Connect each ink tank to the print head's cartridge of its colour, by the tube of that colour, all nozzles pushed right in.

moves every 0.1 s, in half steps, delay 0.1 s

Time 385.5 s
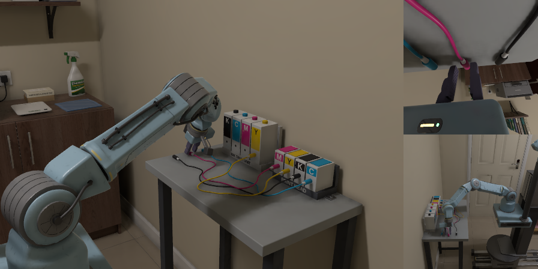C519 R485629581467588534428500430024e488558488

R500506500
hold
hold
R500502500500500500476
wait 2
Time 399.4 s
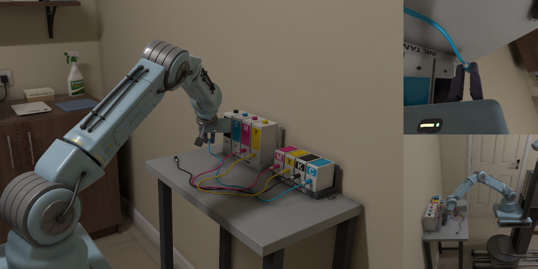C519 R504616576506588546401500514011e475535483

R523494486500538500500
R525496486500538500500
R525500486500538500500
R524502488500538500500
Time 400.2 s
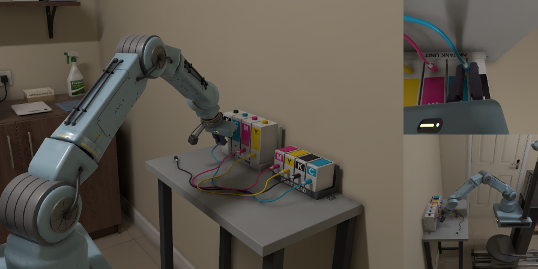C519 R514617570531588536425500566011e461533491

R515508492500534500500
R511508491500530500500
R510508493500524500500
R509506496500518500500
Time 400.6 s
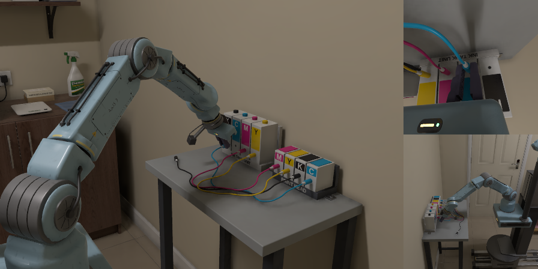C519 R518618568538588528442500581011e456536495

R504502499498510499500
hold
hold
hold
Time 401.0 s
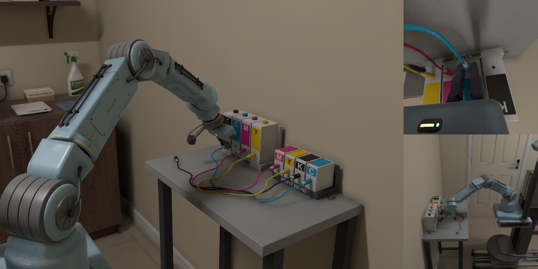C519 R518619568540588525445500584011e455537496

R509506505
R516510509
R516508509
R512502510
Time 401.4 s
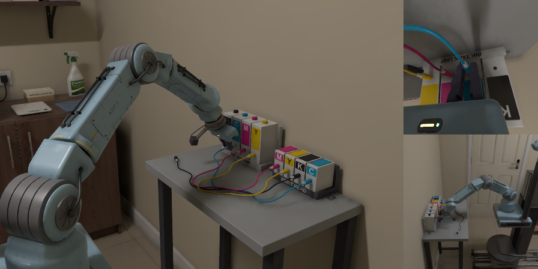C519 R521620569540588525445500584011e457539497

R512500510
R514500508
R514500508
R516500509
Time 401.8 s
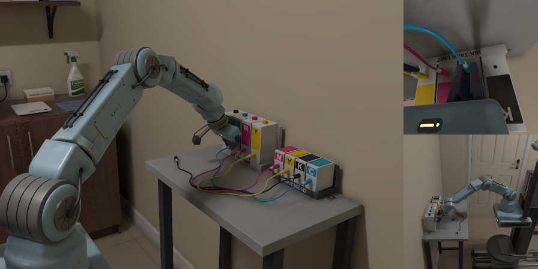C519 R522620571539589525446500584011e459542498

R518502509
R519502512
R519502512
hold
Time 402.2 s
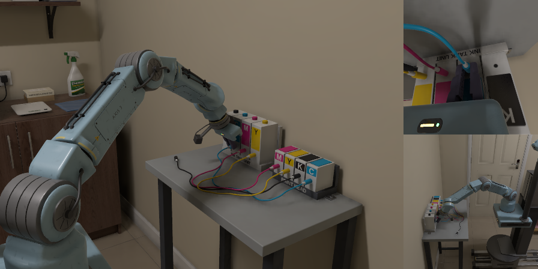C519 R523620572539589524446500584011e460543498

R509502505
R506502502
R502502501
R501502498
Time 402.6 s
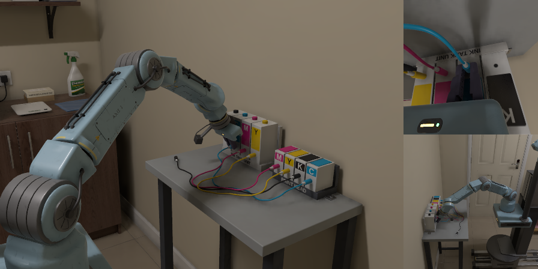C519 R523620572539589525445500584011e460542498

R499502498
hold
hold
R500500500500500500500
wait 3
R500500500500500500512
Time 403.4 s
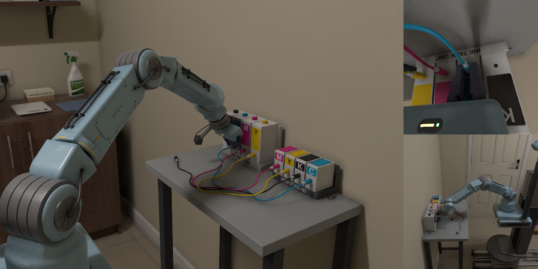C519 R523620572540588526445500584011e459542498

hold
hold
hold
R498498499
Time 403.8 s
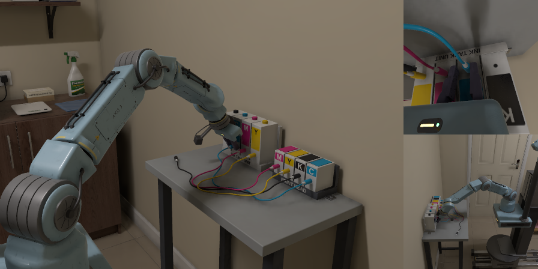C519 R523620572540588526445500584024e459542498

R496496499
R494488498
R492478498
R485470494500498500500
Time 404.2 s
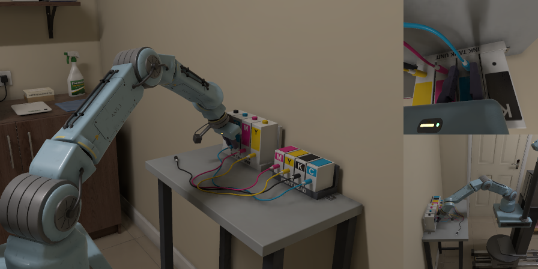C519 R522617571540588526445500584024e458540497

R473468492500490500500
R462472493500480500500
R456478493500474500500
R452484494500470500500
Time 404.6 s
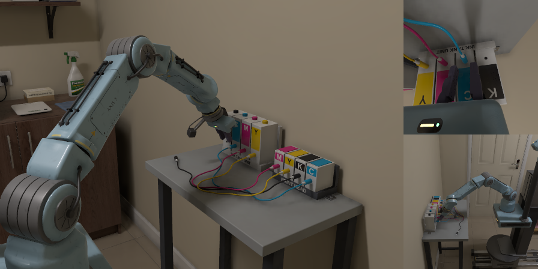C519 R516612570537588530437500577024e456534494

R445490494500466500500
R440496497499462502500
R438500497499462502500
R440506497500462500500
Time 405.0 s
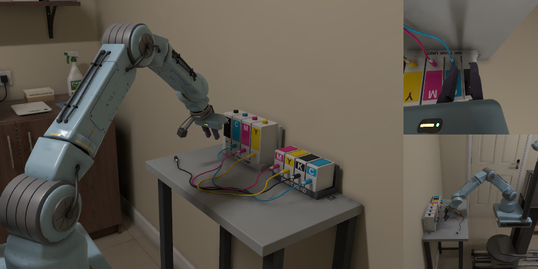C519 R503610569527588539418500558024e456526487

R438510497500462500500
R438516498500464500500
R440520499500464500500
R444524498500462500500
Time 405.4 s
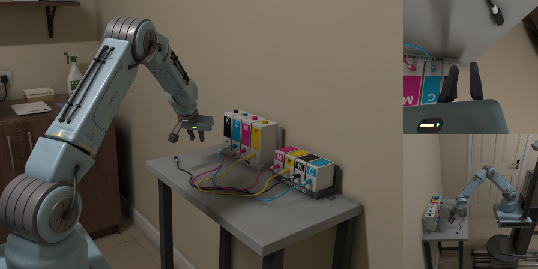C519 R488613568514588545404500529024e459522481

R449528497500462500500
R452532499499464502500
R459532498499466502500
R468532497500470500500
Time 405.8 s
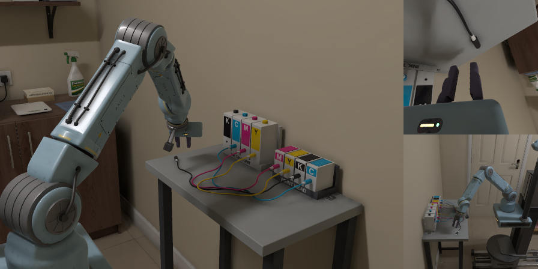C519 R478620568500588547400500501024e466525480

R473528498500476500500
R479522500500482500500
hold
hold
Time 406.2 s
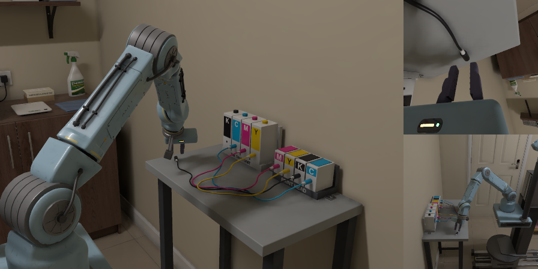C519 R473624568494588547401500488024e470528480

hold
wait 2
R501512504500498500500
R502524507500494500500
R500528506
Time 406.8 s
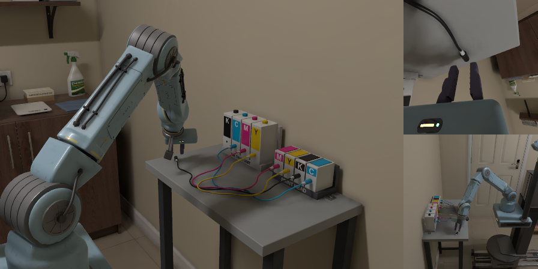C519 R473626568494588547401500487024e471530481

R499522502
R500518500
R502512501
R500506500
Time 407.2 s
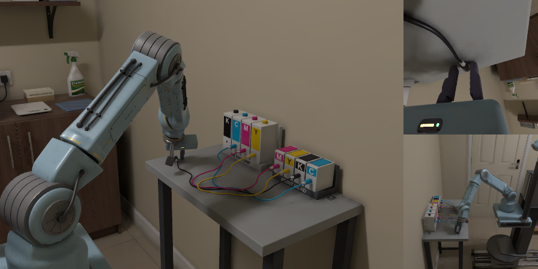C519 R474630569493588547401500485024e472532483

hold
hold
R500504500498500499476
hold
hold
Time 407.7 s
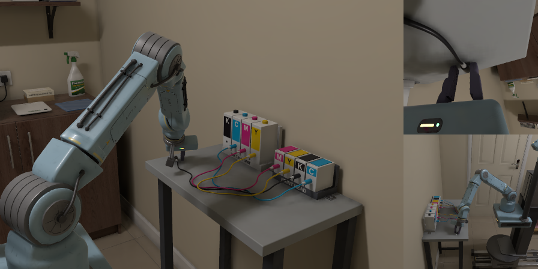C519 R474630569494588546401500485020e472532483

hold
hold
hold
R498502499
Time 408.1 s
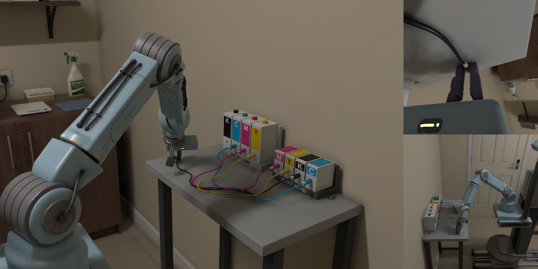C519 R474630569494588546401500485011e472532483

R498498499
R500490500499502502500
R510476503500508500500
R517466505500518500500
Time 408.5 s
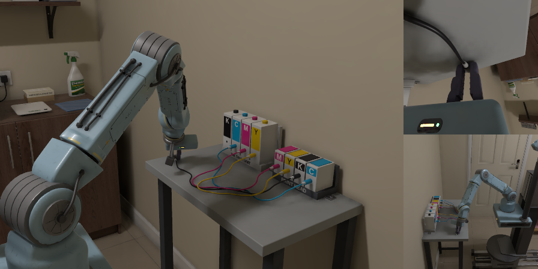C519 R475628569494588546401500488011e471531483

R523462507500526500500
R531462509500530500500
R538462511500534500500
R542466512500538500500
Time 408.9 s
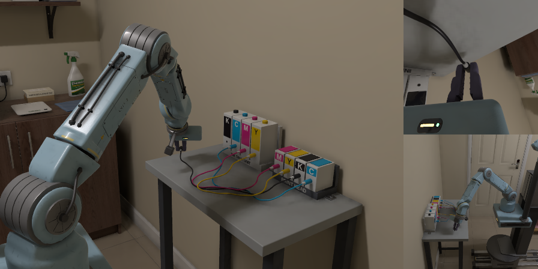C519 R480621570503588547400500507011e466527483

R546470513501538498500
R547476512501538498500
R549482512500538500500
R549490512500538500500
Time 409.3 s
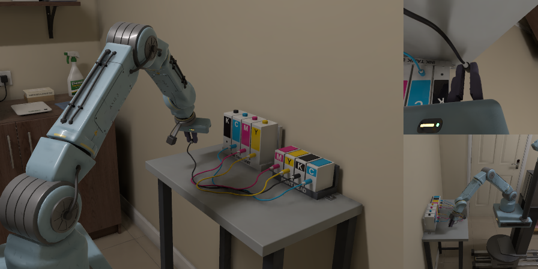C519 R491614573518588543408500539011e457526487

R550498513500538500500
R548504514500536500500
R547510512500536500500
R543512510501538498500
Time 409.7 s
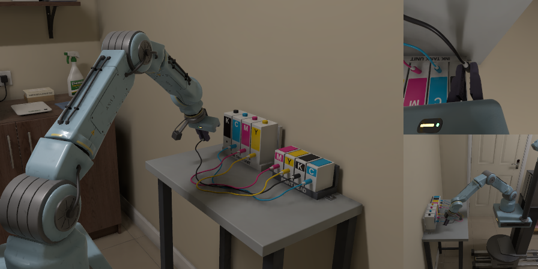C519 R502615576529589536423500563011e453532494

R539514509501536498500
R535516508500532500500
R529514507500528500500
R519510506500522500500
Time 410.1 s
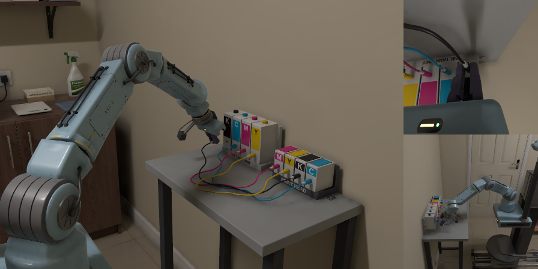C519 R510618578538588528441500581011e451541500

R510506503500512500500
hold
hold
hold
R509504505
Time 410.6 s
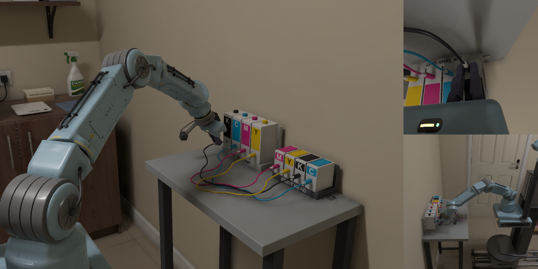C519 R511619578539588525445500584011e451543502

R516506511
R518506511
R512504510
R512500510
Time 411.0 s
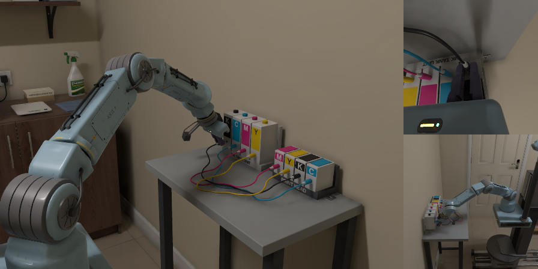C519 R514620580539588525445500584011e454547503

R512500508
R512500508
R514500508
R516500511
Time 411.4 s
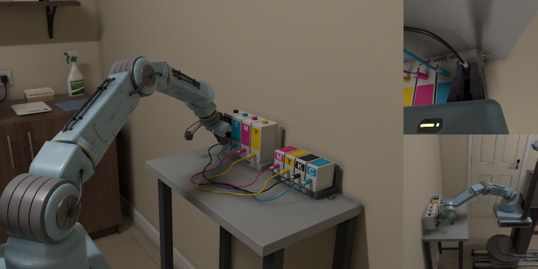C519 R516620581539589525446500584011e455549503

R519502512
R518502511
hold
R509502505
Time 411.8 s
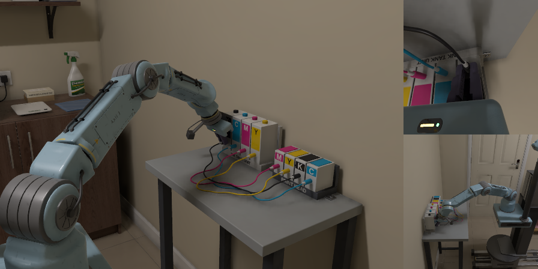C519 R517620582538589524446500584011e456551504

R504502501
R500502500
R499502498
hold
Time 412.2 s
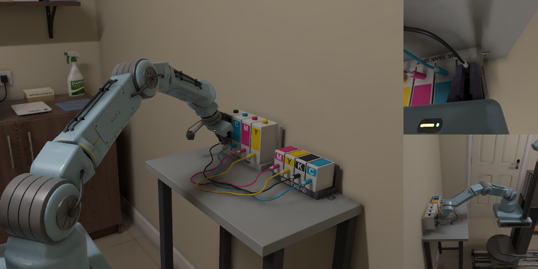C519 R517620582539589526445500584011e456549503

hold
R499502498500500500513
hold
hold
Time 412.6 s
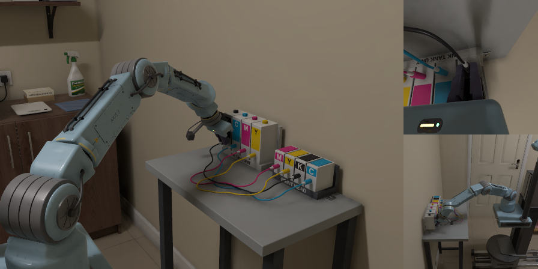C519 R517620582539588526445500583014e455549503

R501500498
hold
R498496499
R496490499
R492478498
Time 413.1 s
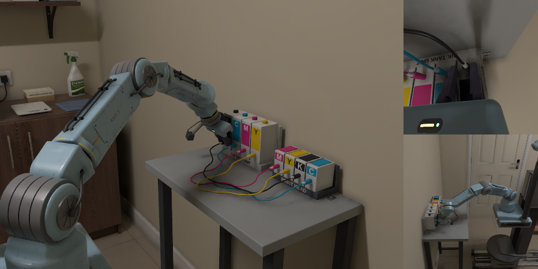C519 R516619582539588526445500584024e455548503

R487470494
R477458487
R470448481
R461442476
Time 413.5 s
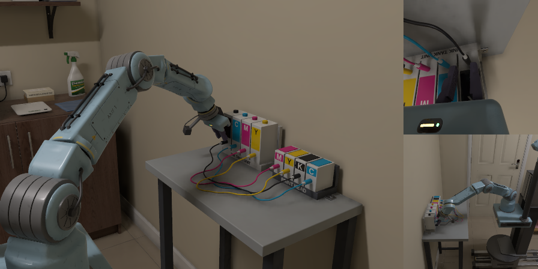C519 R513612580539588526445500584024e451540500

R458444473
R458444471
R458446471
R459452476
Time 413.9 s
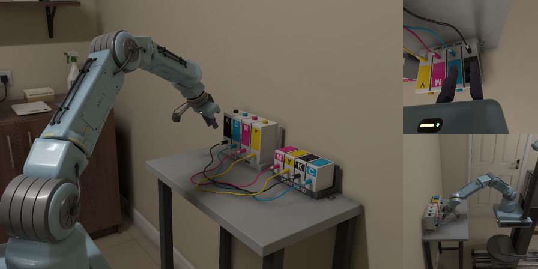C519 R504599574539588526445500584024e443527493

R463456477
R470464481
R477472485
R486486492
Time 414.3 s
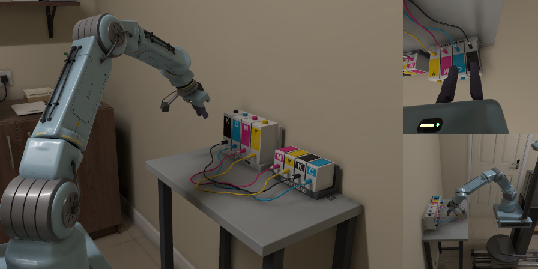C519 R496590569539588526445500583024e438520488

hold
hold
hold
hold
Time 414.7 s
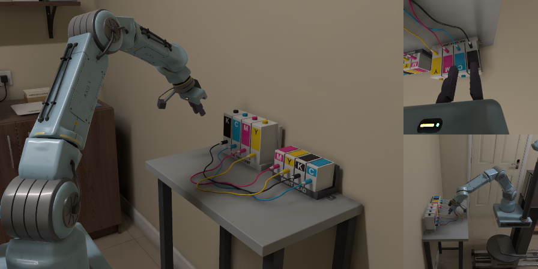C519 R495589568539588526445500584024e437520487

hold
hold
hold
hold
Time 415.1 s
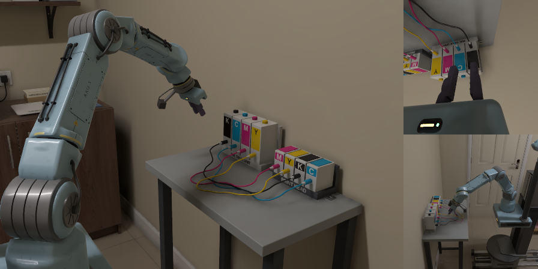C519 R495589568539588526445500584024e437520487

hold
hold
hold
hold
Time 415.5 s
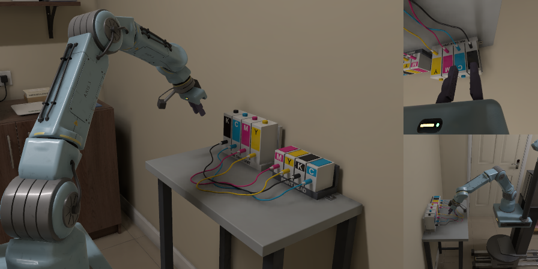C519 R495589568539588526445500584024e437520487

done
